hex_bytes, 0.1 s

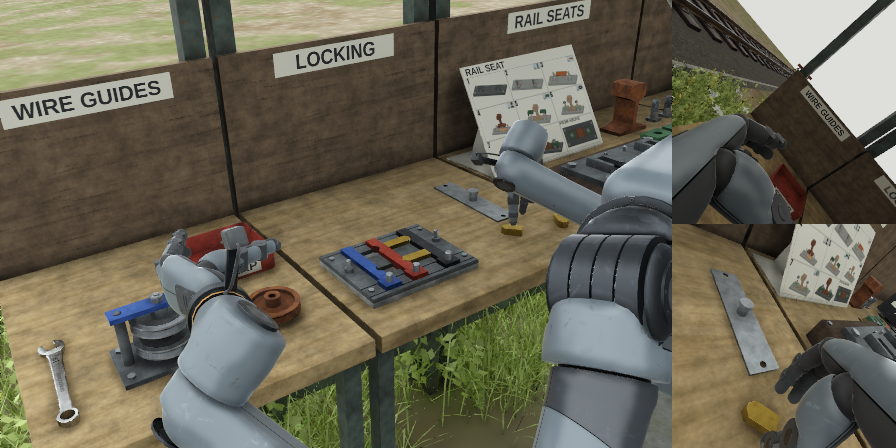R 352 609 1240, -1 100 0, 38 0 92, 40, tips 17 18 124, 26 75 125, 6 75 125, -13 40 66. L -153 355 670, 29 11 95, 96 -10 -28, 96, tips 17 13 122, 29 -106 123, 6 -107 125, -18 -107 121. Base. Camera 663, -2 44 90, 100 6 0

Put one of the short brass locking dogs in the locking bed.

8007FC825800800800944800800800800800800800800800800800800800800800800800800000800800800800800800800800800800800800800800800
